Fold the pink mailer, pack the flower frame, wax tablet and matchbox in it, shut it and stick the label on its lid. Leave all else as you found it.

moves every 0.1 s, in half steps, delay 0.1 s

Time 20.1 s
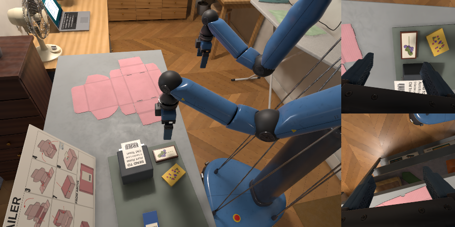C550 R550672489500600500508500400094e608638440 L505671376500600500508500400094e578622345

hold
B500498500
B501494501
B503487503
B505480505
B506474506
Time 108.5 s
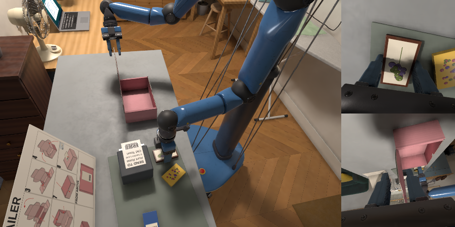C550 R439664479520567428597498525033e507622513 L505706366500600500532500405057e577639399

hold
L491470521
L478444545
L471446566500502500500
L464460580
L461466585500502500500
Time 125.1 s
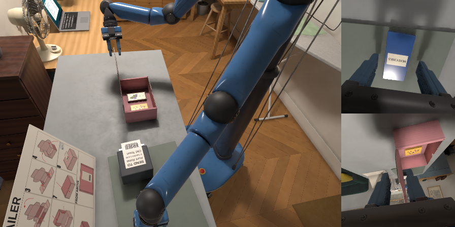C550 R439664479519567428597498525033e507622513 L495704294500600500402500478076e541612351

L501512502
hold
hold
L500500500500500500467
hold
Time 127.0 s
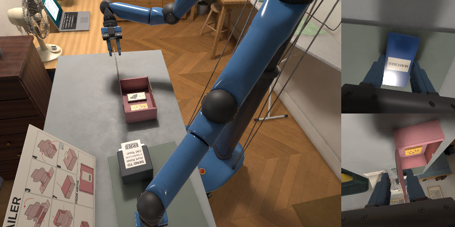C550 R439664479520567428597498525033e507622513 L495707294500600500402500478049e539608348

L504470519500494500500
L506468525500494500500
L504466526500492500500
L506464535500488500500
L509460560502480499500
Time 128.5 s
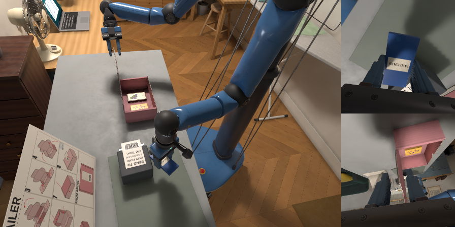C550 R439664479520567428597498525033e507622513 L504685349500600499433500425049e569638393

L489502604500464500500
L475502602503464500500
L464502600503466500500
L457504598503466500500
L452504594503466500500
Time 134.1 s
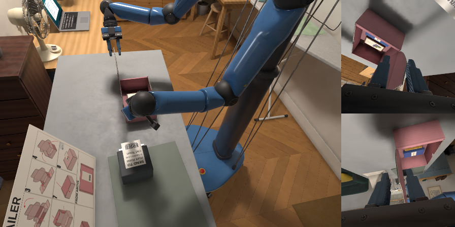C550 R439664479519567428597498525033e507622513 L469668391474579555420514442034e557635390

L479486495509530516500
L476488500512530516500
L474488504512530516500
L475488503509526516500
L484492502504516509500
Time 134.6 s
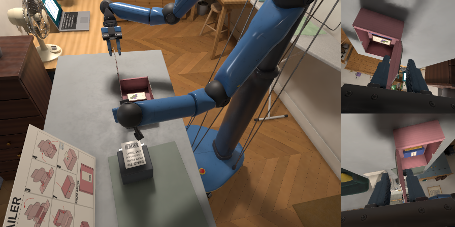C550 R439664479519567428597498525033e507622513 L463665391481569570405505469034e547630384

hold
hold
hold
hold
R504522475498500501493 L496522525500500500492
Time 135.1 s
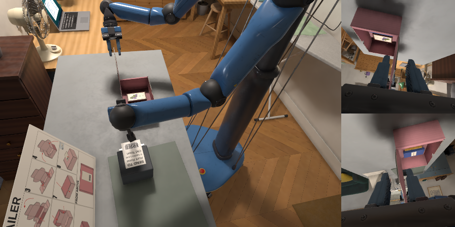C550 R439664479520567428597498525033e507622513 L461664391483567572403502476034e543628383

R509544454498498501485 L492544547500498500484
R509540459 L493540545
R506526474 L494524526
R503512488 L498512511
L501502504
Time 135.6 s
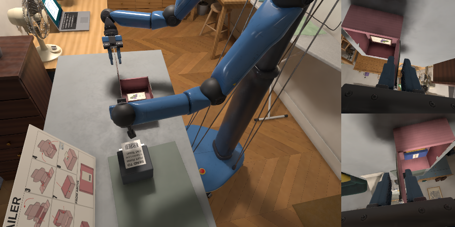C550 R441672471520567428597499526022e509623509 L460672399483567572403502475018e544629386

hold
R500500500501500502482 L500498500500500500482
R500500500
L500500500
hold
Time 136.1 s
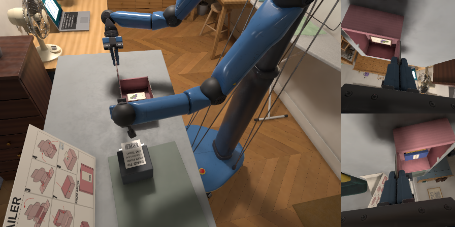C550 R441672471520567428597499526006e509623509 L460672400482567572403502475007e544630387

R502500499500504500500 L500500500500498500500
R506500501500518500500 L506500501500484500500
R511500502500530500500 L512500503498470501500
R517500503500536500500 L516500505498464501500
R517500500500540500500 L515500507500462500500
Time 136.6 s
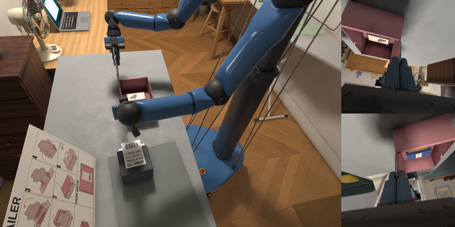C550 R442672471511567427599499514006e516627509 L460672400474567569407501464006e551632389

R514500499500538500500 L511500509500462500500
R513500498500538500500 L510500510500462500500
R512500496501538502500 L510500510500462500500
R514500495501538502500 L510500510498462501500
R515500494500536500500 L511500512498462501500
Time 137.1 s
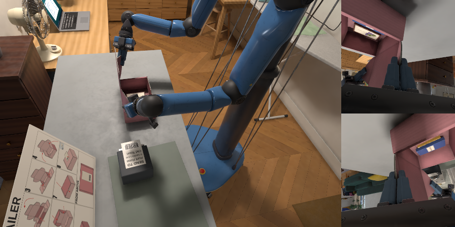C550 R446672471483567428597499477006e536636508 L464672402451567555426502433006e568638396

R514498492500536500500 L509498513500462500500
R513498491500538500500 L508498514500464500500
R513500491501538502500 L507500513500464500500
R510500490501536502500 L505500514500464500500
R510500490500536500500 L503500515500462500500
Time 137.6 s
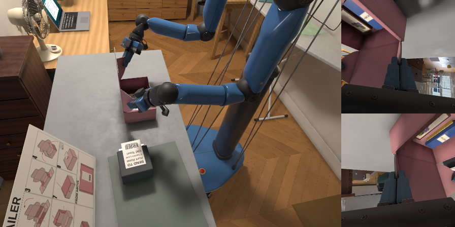C550 R450672469458567439582499443006e554639507 L466672405434568534455501411006e583639401

R510500490500536500500 L503500515500462500500
R511500487500538500500 L503500515498464501500
R511500487500536503500 L505502514498464501500
R512502489498536504500 L506502515500464503500
R512502489498536504500 L505504516499464506500
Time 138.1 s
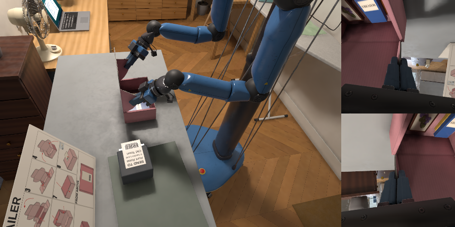C550 R453672467439567458557500418006e566639508 L467672409426567507490500400006e590638401

R512504489497536507500 L503504515499464508500
R512506489495534511500 L505506514499466513500
R513506491493530515500 L507508513499468516500
R514510495491524521500 L511510512498474521500
R516512498490518527500 L513514511497484527500
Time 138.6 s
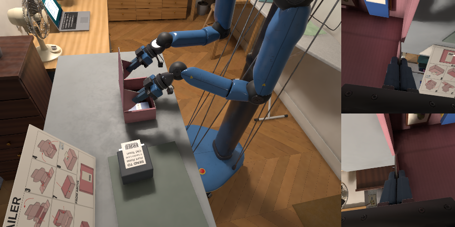C550 R456673464422559479526500404006e572638513 L469673413422559481524499403006e591638398

R516514501491510529500 L515514507494492529500
R514514502493504527500 L515514504493496527500
R514514502493500525500 L512514503494498526500
R512514503494500522500 L510514503496500522500
R508512501494500519500 L508512501496500518500
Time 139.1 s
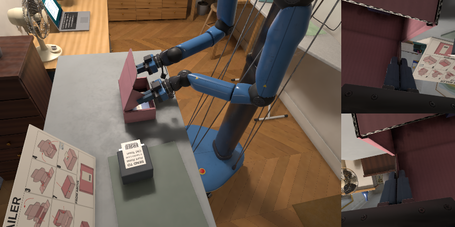C550 R460677464408535482518498402006e577636519 L473677415411535471532502405006e593638395

R508512501496500518500 L508512501496500518500
R508512504496500518500 L508512501494500519500
R508514504495500521500 L508514501494500522500
R507516503494502522500 L507514503494500522500
R506512501494500519500 L506512501496500518500
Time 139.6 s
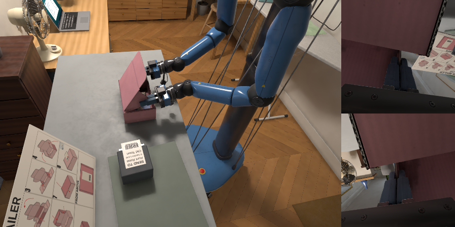C550 R462680465403516480519497402006e577636519 L475681415406516470531504405006e592638395

R503506500 L501506502498500511500
hold
hold
R500500500500500500522
hold
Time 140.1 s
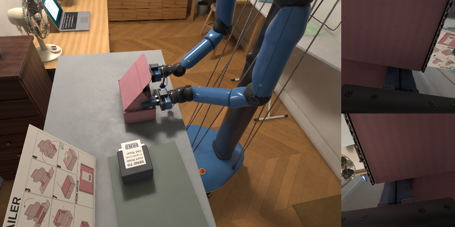C550 R463682465402507480520496402006e575637518 L476682416405507470530504405006e590638396

hold
hold
hold
R500498500
R503498500
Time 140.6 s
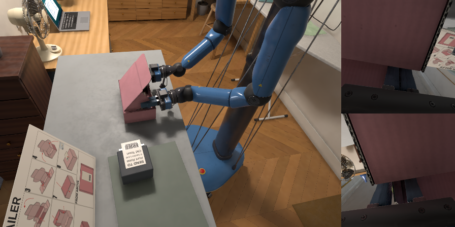C550 R463682465402507480520496402028e575637518 L476682416405507470530504405006e590638396

R534496510
R572494522
R570484531508502497503
R540474535520506493505
R511468536527508490500
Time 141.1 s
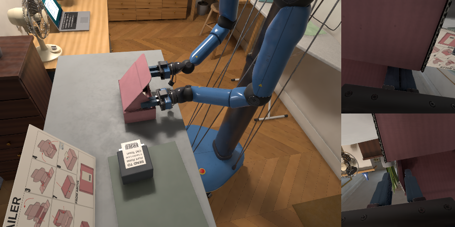C550 R475680470402510482518500402028e582634527 L476682416405507470530504405006e590638396

R493464535529508489503
R483460535532508489500
R483460535533506488503
R484458532533504488500
R483458527533502488504
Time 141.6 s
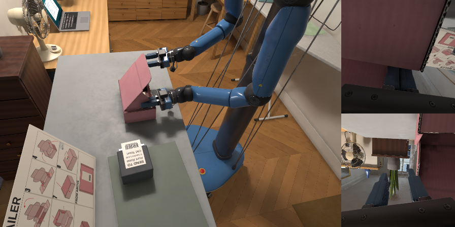C550 R473669480403524493514527405039e590631530 L476682416405507470530504405006e590638396

R480456520533498488500
R478452511533492488505
R477452502533488488500
R475452493531484488504
R475454486526480488500
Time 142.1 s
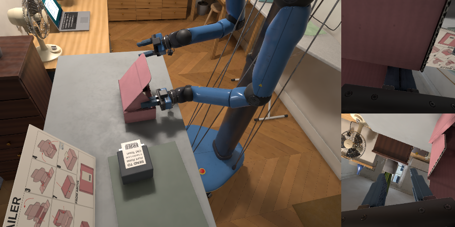C550 R467656483407537497524553419052e592631525 L476682416405507470530504405006e590638396

R477454482525476490504
R479456478525476490500
R481460474525476487503
R484466472526476488500
R488470467525476490500
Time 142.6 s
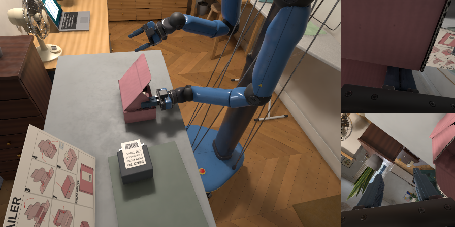C550 R461644477414549487546566441059e584635518 L476682416405507470530504405006e590638396

R495478459525476490500
R500486453526476491503
R506496446527478493500
R510502443527478493500
R514504441526478491500
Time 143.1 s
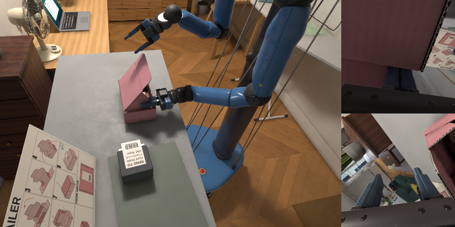C550 R462640464422560482562573471062e571638513 L476682416405507470530504405006e590638396

R513504439524476492500
R513506439525476494500
R513506439527478493503
R513504439527478493500
R514506441524478492500
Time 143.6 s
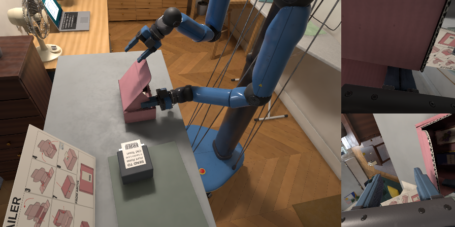C550 R465642447430569482570571504062e559639506 L476682416405507470530504405006e590638396

R523516464516484491500
R533528494509494491500
R530536508505498486500
R523540508505500479500
R514546505504500475500
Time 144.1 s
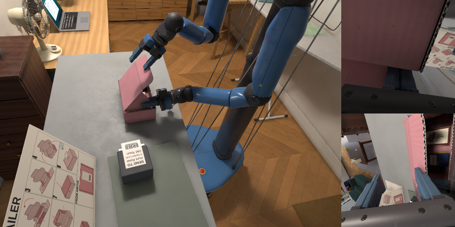C550 R472648442439578485576562520064e556639503 L476682416405506470530504405006e590638396

R507554503506500474500
R500558500507500475500
R494556499506500478500
R490548500503500488500
R489536498
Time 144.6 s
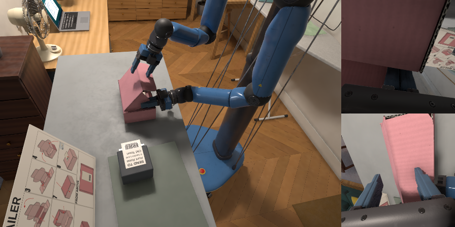C550 R473661442458590489587543523065e552638499 L476683416405507470530504405006e590638396

R498510501
R508482504
R508478504
hold
hold
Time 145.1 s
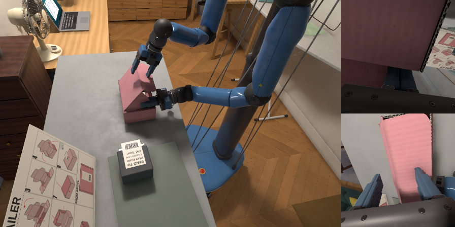C550 R474661442459590489588543523065e551638499 L476682416405507470530504405006e590638396

L502500499500500500522
hold
hold
L500498500
hold
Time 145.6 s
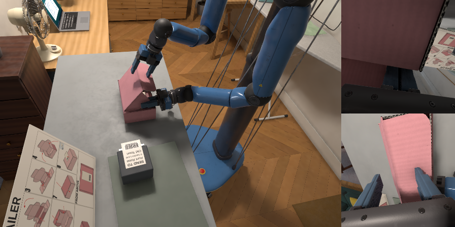C550 R473661442459590489588543523065e551638499 L476682416405507470530504405016e590638396

hold
L503500500
L533498508
L571496516500500500495
L573494512501500492500
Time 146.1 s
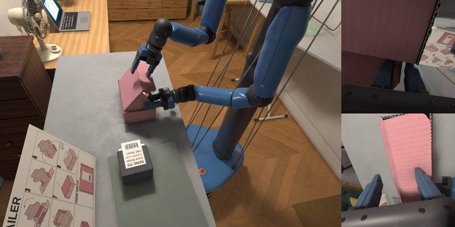C550 R473661442459590489588543523065e551638499 L481682417405507470530504405028e592638394

L553496501504502482488
L529500492506502474500
L509502486505504469484
L501500484506504468500
L501500482506504468497
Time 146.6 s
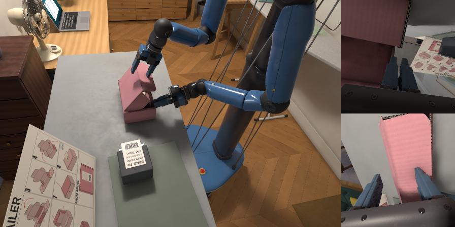C550 R473661442459590489588543523065e551638499 L491682416408529473529502404010e602635385

L500502483506506468500
L498502484508506467495
L486506488512512472500
L473510493516518478500
L460512497518522484500
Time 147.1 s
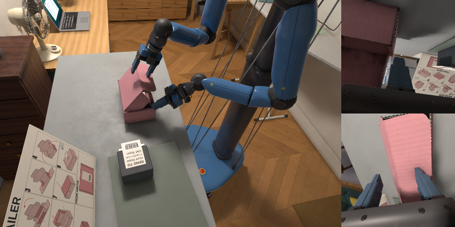C550 R473661442459590489588543523065e551638499 L489683411419556485521504402000e609634388

L453512500520524490500
L450512499521524495500
L452512498521524495500
L466512500515518497500
L487514502506508498500
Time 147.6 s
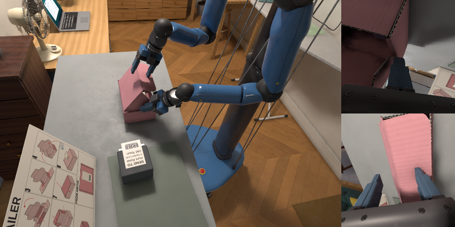C550 R473661442459590489588543523065e551638499 L476686410423562513501522402000e602637400

L498516501
L501514502
L501516502
hold
hold
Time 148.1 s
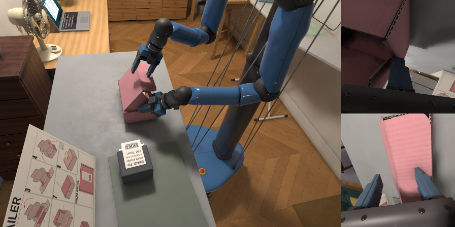C550 R474661442458590489587543522065e551638499 L475688411423562515499523403000e599637401

R501528502
R508554504499498498500
R502558503
R496552501
R489544498501500502500
